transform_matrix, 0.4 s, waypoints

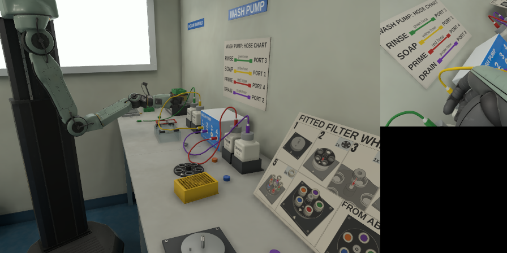R 213 664 182, -1 99 -13, 100 2 6, 11, tips 22 35 129, 23 78 130, 8 53 90, -13 49 80. Base. Camera 1403 -246 458, -74 61 -29, 64 77 -1
matrix: -0.060 0.998 -0.011 0.213 0.129 0.019 0.991 0.664 0.990 0.058 -0.130 0.182; gripper: 0.011; thumb: 0.022 0.035 0.129; index: 0.023 0.078 0.130; middle: 0.008 0.053 0.090; ring: -0.013 0.049 0.080
base: 0.000 0.000 0.000

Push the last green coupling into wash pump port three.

matrix: -0.383 0.864 -0.326 0.170 0.115 0.395 0.912 0.630 0.917 0.311 -0.251 0.177; thumb: 0.022 0.034 0.129; ring: -0.013 0.049 0.079
